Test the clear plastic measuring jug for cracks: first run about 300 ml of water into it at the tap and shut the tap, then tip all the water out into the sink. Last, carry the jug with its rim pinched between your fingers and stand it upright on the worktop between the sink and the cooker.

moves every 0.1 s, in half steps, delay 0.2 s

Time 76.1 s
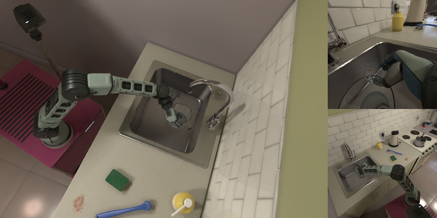C564 R554768358569572496493500400032t513517604i517562606m503561605r490562602l477563592e427698367

R509546506499510499500t500505500i500494500m500495500l500496500
R510540504500506500500t500503500r500495500l500495500
R507528501t499500501i500497500m500495500
R503514500m500499500
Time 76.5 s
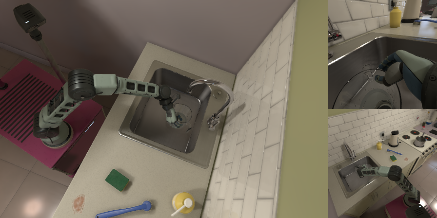C564 R556777359569572491487500401020t513524604i517556605m503559605r490556602l477559592e432701369

R501506499t501511497i500493498m500498499
Rt500501500i500499500m500498500
Rt501506499i500497500m500498500
Rt499498502i500500501r500497500l500496500
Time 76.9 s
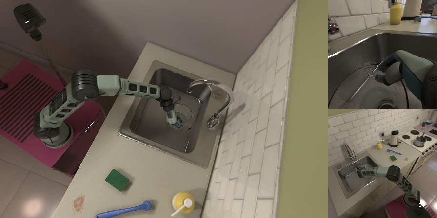C564 R557780359569572491487500401012t513529603i517551604m503555605r490554602l477556592e435704370

Rt500501501i500497501m500496501r500495500l500494500
Rt499502501i500496501l500494500
Rt500505500i500495500m500495500r500495500l500494500
Rt500505500i500493500m500494500r500495500l500494500
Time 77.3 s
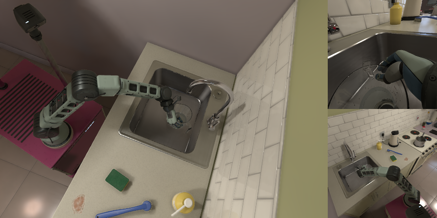C564 R557780359569572491487500401010t513529605i517550606m503552605r490551602l476551592e435704370

Rt500505500i500494500m500494500r500495500l501495500
Rt500504500i500498499m500495500r500495500
Rt500506498i500494498m500498499r500493500l501495499
Rt502518492i499489496m500497497
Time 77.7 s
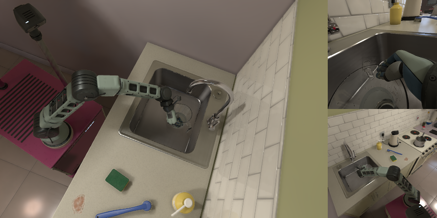C564 R557780359569572491487500401001t513533605i518546607m503546606r490545602l477545592e435704370

Rt504529485i499485493m500494496r500496498
Rt504533481i498484492m501493496r501495497l500499500
R497492500t504532482m501494497
R497468500494502500500r501496498
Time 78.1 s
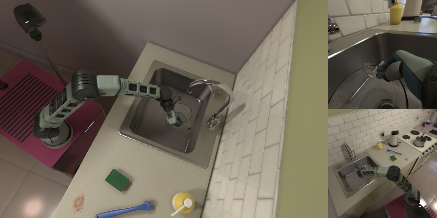C564 R557780359569572491487500401000t512533605i516543606m503544604r489542603l477541591e435704370

R497440500487502501500t504530483
R496430501480500503500
R494432500473500504500
R490438501463500506500i497485493r502493497
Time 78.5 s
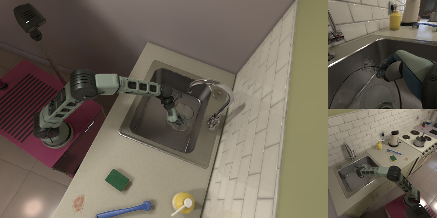C564 R557773359568572486486493401000t512534605i519543605m504545604r489544603l477541592e433703370

R489444500455500506500
R487448499451500507500
R487450499452500509500
R487450499451500507500
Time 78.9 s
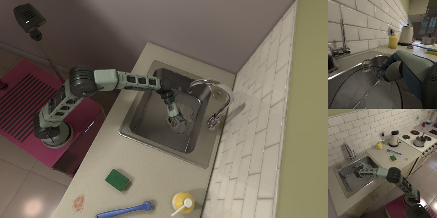C564 R556762359565569468487469406000t512534605i519543606m504544604r490543603l477541592e432702375

R490450499451500507500
R492454497453502507500
R490456496456502507500t504530483i498483492m500495498r500497498e497506525
R490462496459500507500
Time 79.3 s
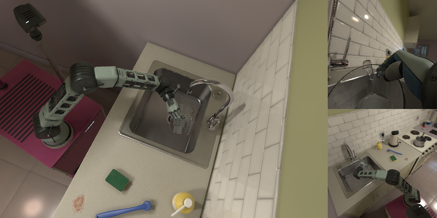C564 R553750357560555442491432427000t513534604i518544606m504544604r490541602l477541592e431703380

R492464497460500506500
R493470496463500506500i499481491
R493474496466500506500
R493476496469500503500
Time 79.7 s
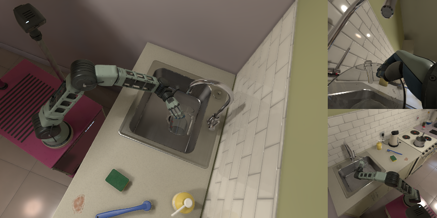C564 R552742356558538428495413451000t514535604i516545606m504544604r490539601l477541592e431704384

R496480496470500504500r500501500
R497484494473500504500
R497484494475500503500
R497486494475500503500t502529484m500496498r500499500
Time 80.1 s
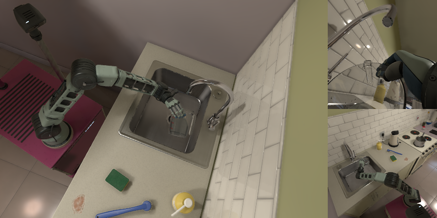C564 R552738354557523421499404472000t515535604i518545606m504543604r490540601l477541592e431705386

R497486494473500504500
R497484494473500504500
R497484494473500504500
R497484494475500506500
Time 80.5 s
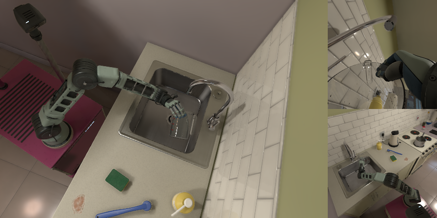C564 R552735353556509418502400491000t515535604i518545606m504543604r490539601l477541592e432706387

R497484494476500504500
R497484494475500503500
R499486493473500504500
R499484493473500504500
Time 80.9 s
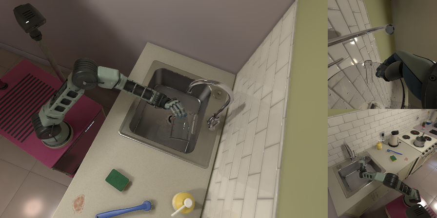C564 R552732352556496417505401509000t515535604i518545606m504543604r490539601l477541592e432706388

R497486494473500504500t500529484m500497499r500499500
R497488494473500504500
R497488494473500504500
R499488496472500503500
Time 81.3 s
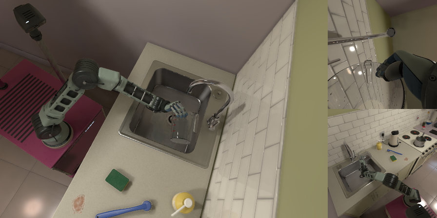C564 R552729351557481420509405528000t515535604i518545606m504543605r490539601l477541592e432707388

R497488497472500503500
R497490497472500506500
R497490497472500506500t500528484m500497498r500498499
R499492499473500504500
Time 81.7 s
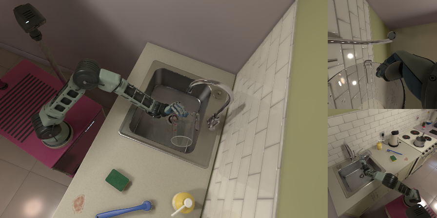C564 R552727350557467425512413547000t515535604i518546606m504543605r490538601l477541592e433708388

R499492499476500504500
R499494499483500503500
R499494499489500500500
hold
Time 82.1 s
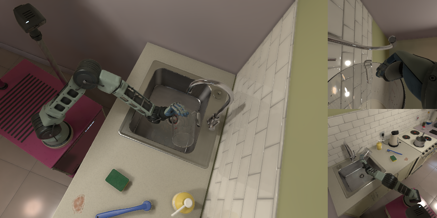C564 R552725350559456432515423563000t515535604i518546606m504544605r490538601l477541592e434709389

Rt499528485i497479490r501498499
hold
R497498500499500501500
hold
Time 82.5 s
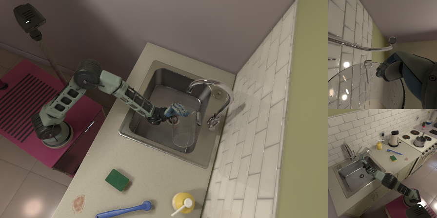C564 R552725350559454434515426565000t515535604i518546606m504544605r490538601l477541592e435709389

hold
R491490494523500494500
R487482490545500491500
R486478489554500491500t498528484
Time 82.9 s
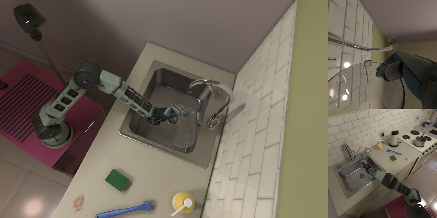C564 R552725349559455433515425564000t515535604i519546606m504544604r490538601l477541592e434709389

R486478489554500491500
R486480489552500490500
R486480489552500490500
R486480489555500490500
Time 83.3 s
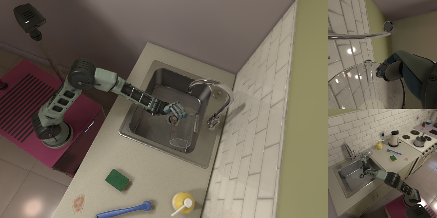C564 R550722346557481420509405529000t514535604i519546606m504544605r490538601l477541592e430704385

R484480487555500490500e470476487
R484480487552500490500
R484478487552500490500
R484480482552500490500
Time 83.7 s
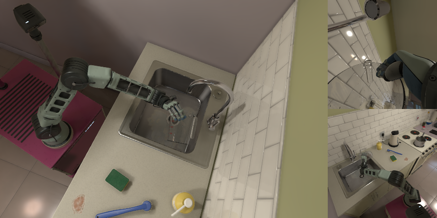C564 R547720344556510418502401489000t514535604i519546606m504544605r490538601l477541592e424699382

R479482473552500490500
R470486456551502491500
R460490438549502490500
R452496418548504488500t498527485r501496498
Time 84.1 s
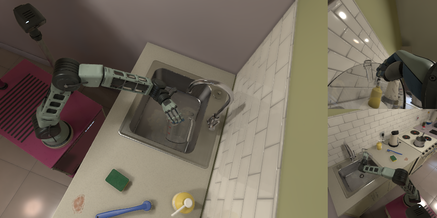C564 R544718339558537427494413451000t514535604i519546606m504544605r490539601l477541592e418694377

R444498406548506488500
R442500403548506488500
R440500401548504488500
R442502403545504488500
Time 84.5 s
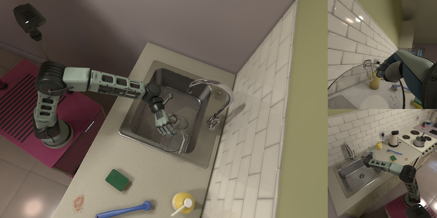C564 R534719321560556443486437424000t513535604i519545606m504544605r490539602l477541592e407687367

R443502404544506490500
R444506406541506490500
R447512411534504491500r501494497
R450518417527504493500
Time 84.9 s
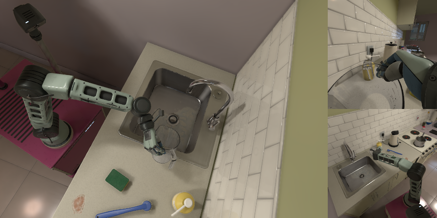C564 R522720301563568462478468408000t513535604i519545606m504544605r490540602l477541592e395682357

R453524425520504494500
R456524431517504494500
R462522439516502496500
R473516459510502499500
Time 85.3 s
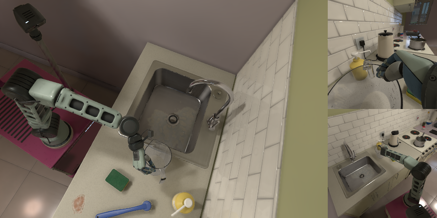C564 R512726283566570473474487404000t513534604i519544606m504544605r490540602l477541592e388680352

R483510475504502499500
R491502489i497482491m500497499r501493496
hold
R499496501503500500500
